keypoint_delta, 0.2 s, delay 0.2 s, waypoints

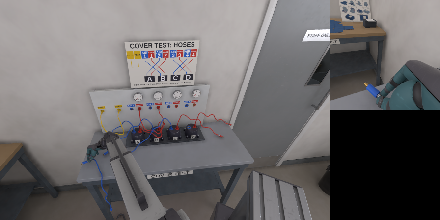R -479 800 583, -30 85 -43, -82 0 57, 0, tips 17 46 122, 16 62 122, 6 34 73, -8 29 63, -16 29 72. Base. Head -64 35. Camera 1696, 0 58 82, 100 0 0

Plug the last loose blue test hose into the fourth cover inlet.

R501501501498498498498498498t501519491i503482495m501499498r500500500l502500499 E501500
